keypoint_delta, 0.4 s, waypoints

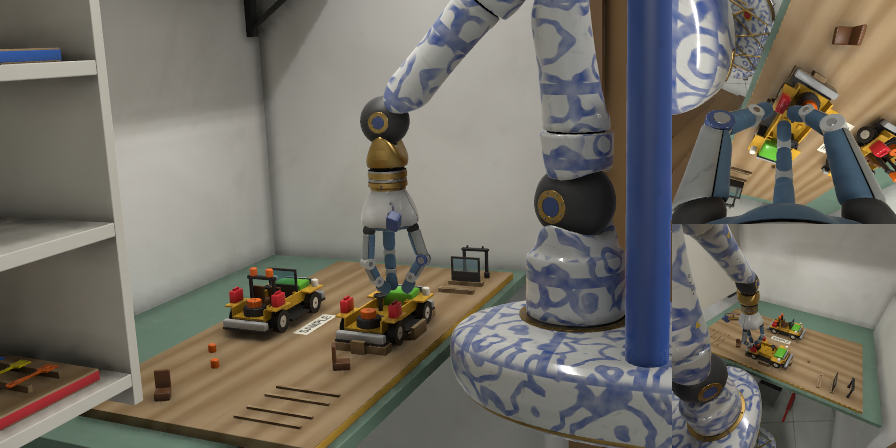R 67 353 1281, 0 100 0, -87 0 49, 16, tips 0 -23 147, 11 7 147, -11 6 147. Base. Camera 471, -1 20 98, 100 6 0

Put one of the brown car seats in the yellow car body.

R498492499505500499497500503t500499500i501500500m499500500 B500500500
